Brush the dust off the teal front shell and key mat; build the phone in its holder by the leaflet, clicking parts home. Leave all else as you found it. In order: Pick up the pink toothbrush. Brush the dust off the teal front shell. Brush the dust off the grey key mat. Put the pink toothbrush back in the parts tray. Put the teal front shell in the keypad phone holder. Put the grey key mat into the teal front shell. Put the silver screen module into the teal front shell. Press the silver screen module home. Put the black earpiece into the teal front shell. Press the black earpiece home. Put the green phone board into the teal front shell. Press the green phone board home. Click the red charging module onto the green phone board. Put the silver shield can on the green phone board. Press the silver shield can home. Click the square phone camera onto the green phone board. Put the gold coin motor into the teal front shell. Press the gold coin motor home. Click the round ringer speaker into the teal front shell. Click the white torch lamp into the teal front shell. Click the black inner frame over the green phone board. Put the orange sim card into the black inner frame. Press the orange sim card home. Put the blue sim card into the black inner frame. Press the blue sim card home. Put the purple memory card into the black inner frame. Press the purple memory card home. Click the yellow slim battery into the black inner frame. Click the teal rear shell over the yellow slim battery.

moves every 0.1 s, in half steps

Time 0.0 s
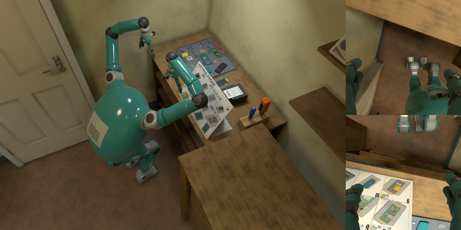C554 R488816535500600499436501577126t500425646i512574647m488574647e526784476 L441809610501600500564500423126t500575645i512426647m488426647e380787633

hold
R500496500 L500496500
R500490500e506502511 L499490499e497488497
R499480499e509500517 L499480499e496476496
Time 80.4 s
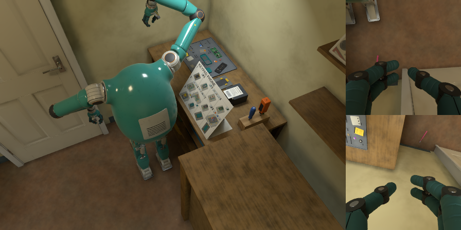C554 R452757618486596525424506436022t500480645i512519646m488519647e526736601 L335920536501600498405500469013t500516645i512485646m488485647e310814485

L502502498e525540458
Le527540459
Le533542460
L502502500e536544463
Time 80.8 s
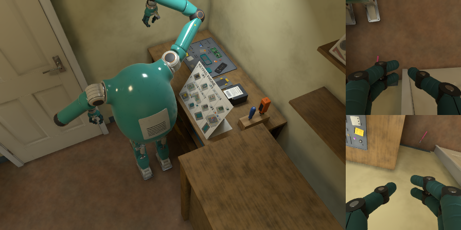C554 R452757618486596525424506436022t500480645i512519646m488519647e526736601 L335920536501600498405500469013t500516645i512485646m488485647e316823476

Le540544466
Le546546467
L500500502e549546471
L502500502e554546475
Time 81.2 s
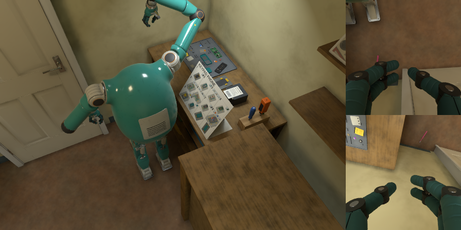C554 R452757618486596525424506436022t500480645i512519646m488519647e526736601 L334920536501600498405500469013t500516645i512485646m488485647e326833468

Le557544479
L500498502e561542484
L500500502e564542489
Le567542494
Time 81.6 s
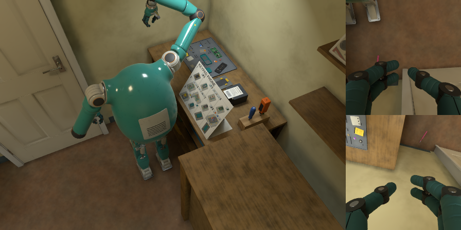C554 R452757618486596525423506436022t500480645i512519646m488519647e526736601 L334920536501600498405500469013t500516645i512485646m488485647e339842465

L502500502e566536498
Le545522501
hold
hold
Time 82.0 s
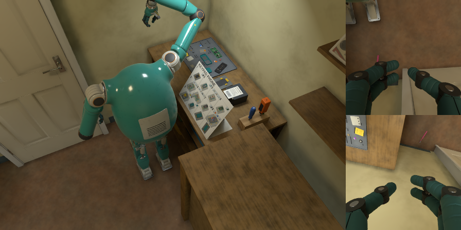C554 R452757618486596525423506436022t500480645i512519646m488519647e526736601 L335920536501600498405500469013t500516645i512485646m488485647e348847465

hold
hold
E502500
E518503
E546509
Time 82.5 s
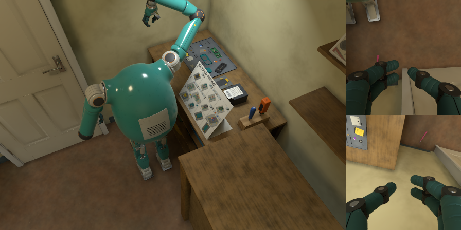C554 R452757618486596525423506436022t500480645i512519646m488519647e526736601 L335920536500600498405500469013t500516645i512485646m488485647e348847465

E580516
E611522
E632526
E640528
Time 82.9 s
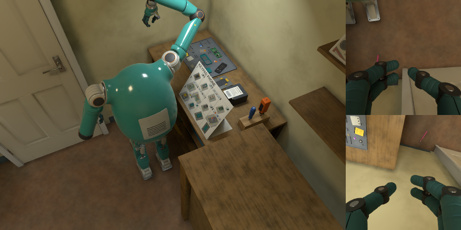C554 R452757618486596525424506436022t500480645i512519646m488519647e526736601 L335920536500600498405500469013t500516645i512485646m488485647e348847465

E635527
E618523
E589517
E553510
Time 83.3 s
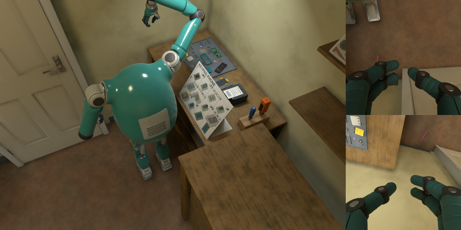C554 R452757618486596525424506436022t500480645i512519646m488519647e526736601 L335920536500600498405500469013t500516645i512485646m488485647e348847465

hold
hold
hold
hold
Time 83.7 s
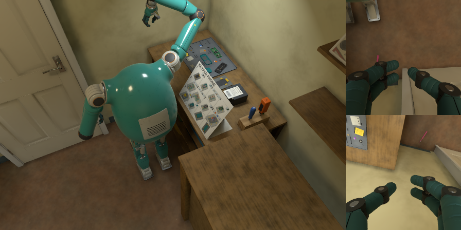C554 R452757618486596525423506436022t500480645i512519646m488519647e526736601 L335920536500600498405500469013t500516645i512485646m488485647e348847465

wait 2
B500500499
B500503491
B499509476
B499516459
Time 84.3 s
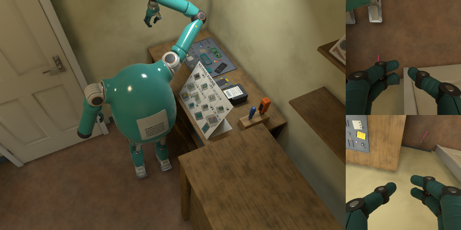C554 R456757616488596526420506440022t500480645i512519646m488519647e528736597 L334920540500600498404500473013t500516645i512485646m488485647e345847467

B499521446
B499524437
B500525434
L500500500 B500525434
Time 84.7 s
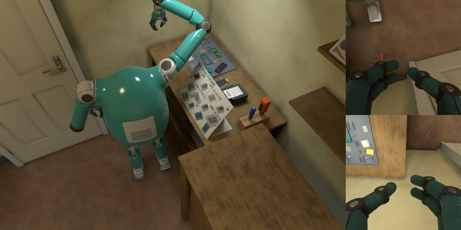C554 R467757606493596528410506456022t500480645i512519646m488519647e534736575 L333920554500600498400500492013t500516645i512485646m488485647e331847480

B500523440
B499519450
B499513464
B500507481
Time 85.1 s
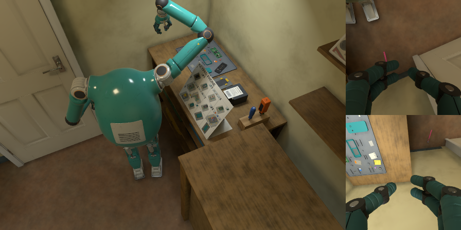C554 R474757597497596529405506469022t500480645i512519646m488519647e536736555 L334920565500600498400500506013t500516645i512485646m488485647e321847493

B500503491
B497504485
B495509469
B493515453
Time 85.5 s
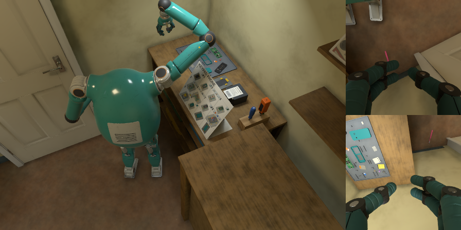C554 R479757592498596529403506475022t500480645i512519646m488519647e537736547 L337920569499600498401500513013t500516645i512485646m488485647e318847497

B491519442
B490521435
B490522433
B491521436
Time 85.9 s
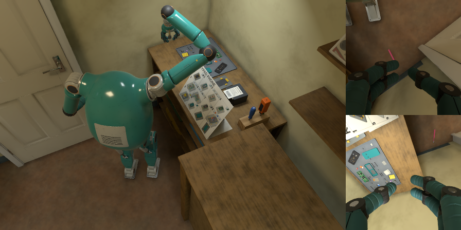C554 R486757573504596529400506495022t500480645i512519646m488519647e536736519 L343920579499600498405500532013t500516645i512485646m488485647e312847512

B492518443
B493514454
B495510469
B498505486
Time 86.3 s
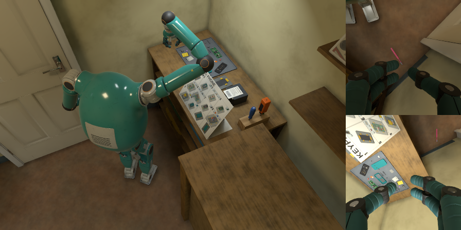C554 R489757561508596528400506507022t500480645i512519646m488519647e531736499 L348920584499600498410500543013t500516645i512485646m488485647e308847523

B498502491
B495504481
B490509463
B486513448
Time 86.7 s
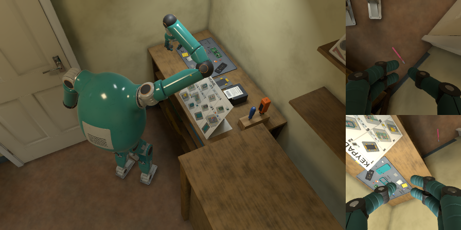C554 R492757553510596527401506515022t500480645i512519646m488519647e529736489 L352920586499600498414500550013t500516645i512485646m488485647e308847528

B483516439
B482518434
B482518433
B483516438
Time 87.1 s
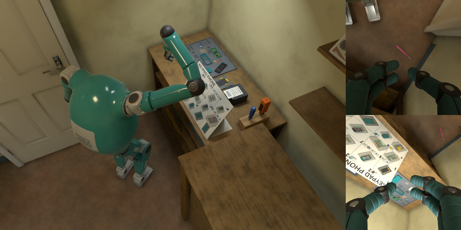C554 R492757528515596525406506534022t500480645i512519646m488519647e517736460 L362920589498600499425500567013t500516645i512485646m488485647e307847540

B486513447
B489510460
B493506475
B497503489
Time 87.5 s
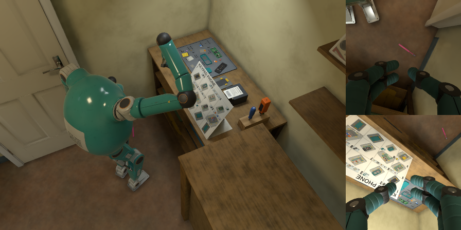C554 R490757515518596523410506544022t500480645i512519646m488519647e506736442 L368920590498600499433500574013t500516645i512485646m488485647e308847548

B497502488
B492503475
B486505458
B481507445
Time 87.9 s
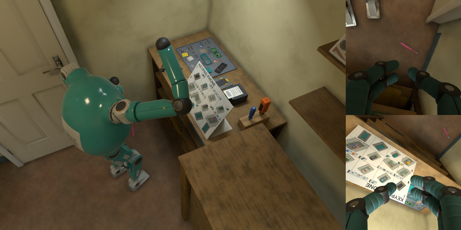C554 R490757503519596521415506552022t500480645i512519646m488519647e499736431 L374920589498600499440500580013t500516645i512485646m488485647e310847552

B479509436
B478510433
B479510434
B480508440
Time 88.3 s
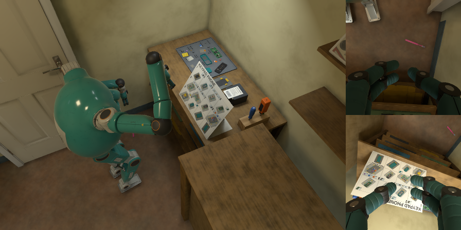C554 R482757477523596517427506568022t500480645i512519646m488519647e477736404 L386920584498600499457500590013t500516645i512485646m488485647e316847560

B484506451
B489505465
B494503481
B497501490
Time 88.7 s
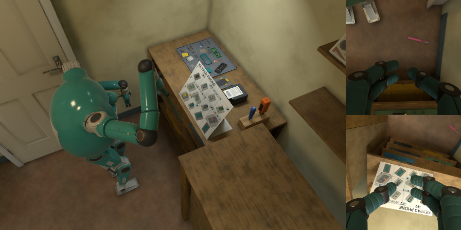C554 R476757465525596514433506574022t500480645i512519646m488519647e462736391 L391920580498600500466500594013t500516645i512485646m488485647e320847565

B495499485
B489499469
B483500453
B479500441
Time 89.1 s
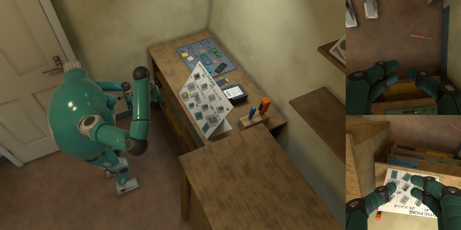C554 R470757450526596512442506581022t500480645i512519646m488519647e451736381 L398920574498600500476500597013t500516645i512485646m488485647e324847566

B477500435
B476500433
B477500435
B480500443
